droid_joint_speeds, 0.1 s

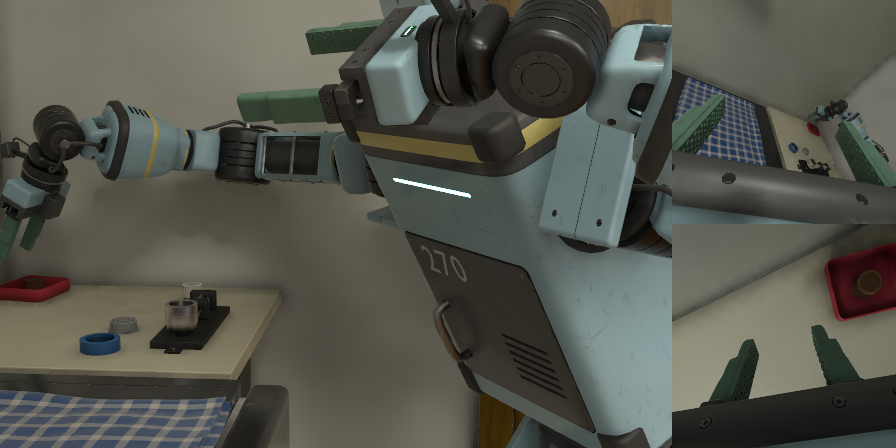R joints 105 73 -66 79 -117 82 48, 562 -632 966, 31 -32 -89, -69 -73 2, 54. L joints 42 96 12 129 -36 23 -6, 447 242 1247, 59 -80 -7, -71 -56 42, 110. Torso joints 390. Base. Camera 736 925 1248, -43 -89 -16, -90 43 0

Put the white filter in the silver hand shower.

[0.01, 0.01, 0.00, 0.05, -0.01, 0.02, 0.03, 0.51, 0.18, -0.09, -0.14, 0.00, -0.14, 0.08, 0.11, 0.00, 0.000, -0.010, 0.022, -0.05]
